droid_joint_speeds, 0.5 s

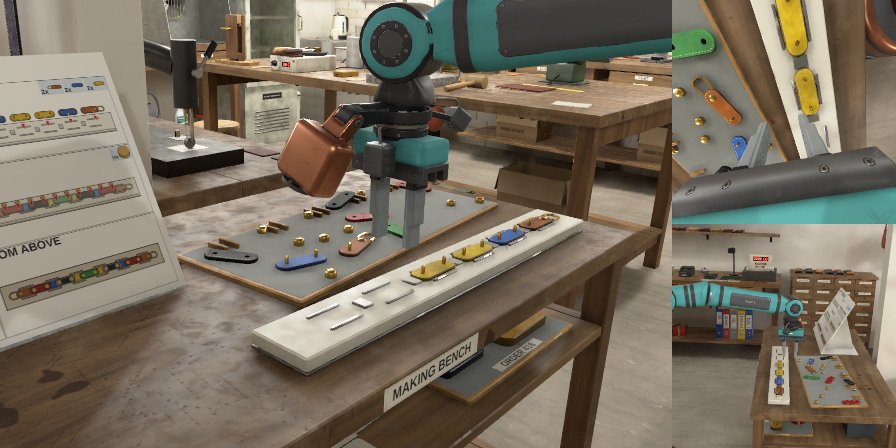R joints 2 10 90 0 80 -70, 754 -29 66, 0 0 -100, -92 38 0, 40. Camera 512 704 333, 38 -87 -32, -91 -41 2

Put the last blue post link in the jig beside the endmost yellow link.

[-0.05, 0.28, -0.36, -0.01, 0.08, 0.26, 0.64]
